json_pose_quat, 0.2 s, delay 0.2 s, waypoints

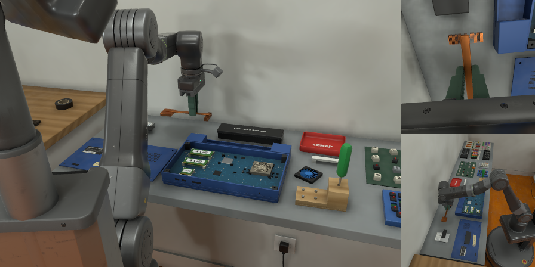R 651 -137 914, 0 2 -100, -94 33 1, 11. Base. Camera -486 -192 1438, 88 3 -47, 0 -100 -5
{"arm": {"position": [0.651, -0.137, 0.914], "rotation": [0.006, -0.579, 0.816, 0.009], "gripper": 0.011}, "base": [0.000, 0.000, 0.000]}

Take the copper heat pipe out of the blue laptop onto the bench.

{"arm": {"position": [0.657, -0.136, 0.868], "rotation": [0.000, -0.576, 0.818, 0.002], "gripper": 0.000}}
